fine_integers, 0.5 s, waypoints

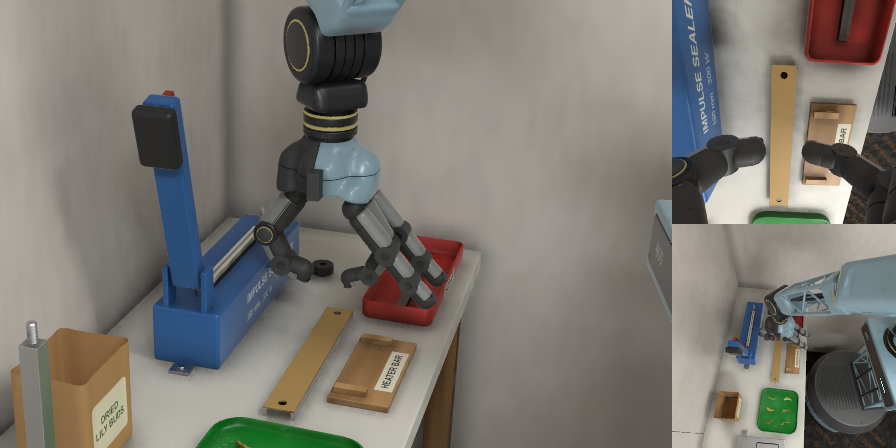R 532 -107 904, -1 0 -100, -98 18 1, 33, tips 0 -29 158, 30 122 159, 0 27 160, -30 122 160. Base. Camera 430 1016 1428, 8 -92 -37, -99 -10 3
53157,-10688,90407,20078,-24058,-85,3294,0,-2922,15775,3034,12231,15917,0,2702,16003,-3034,12189,15952,0,0,0

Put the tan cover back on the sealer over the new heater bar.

54074,-6101,85861,19749,-23485,-1163,3286,0,-2912,15781,3034,12521,15639,0,2709,15994,-3034,12541,15610,-16,-1,0
